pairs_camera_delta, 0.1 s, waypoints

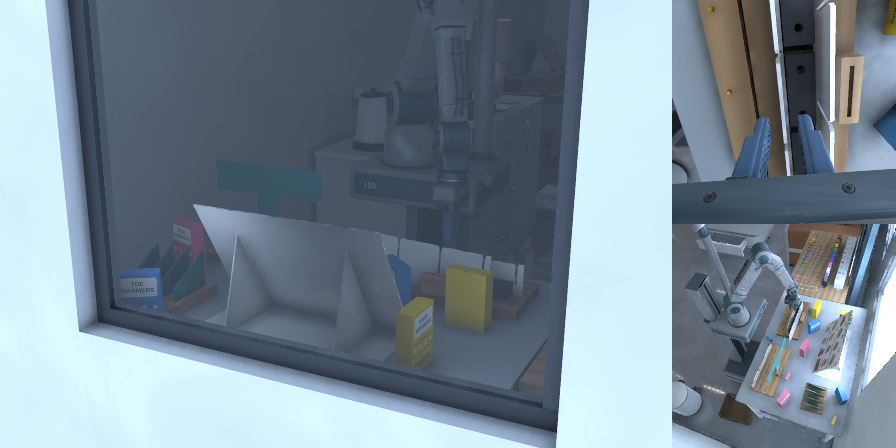R 260 25 1941, 0 95 30, -47 27 -84, 24. Base. Camera 1507, -1 -96 -29

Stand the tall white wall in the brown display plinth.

position x=+4 y=+20 z=+4 rotation rx=-0.5 ry=+0.1 rz=-0.1 | base forward=+0 left=+0 turn_left=+0.0
